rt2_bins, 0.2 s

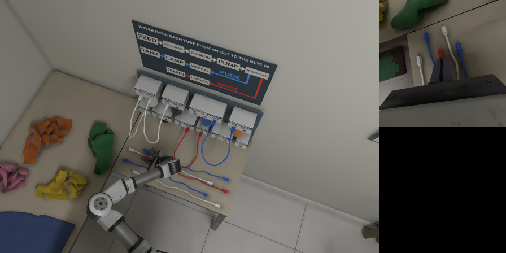R 707 242 42, 18 69 -71, 97 -25 0, 4. Base. Camera 302 -85 1535, 39 10 -91, 24 -97 -1

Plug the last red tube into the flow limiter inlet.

0 123 119 139 132 127 99 255 128 128 128
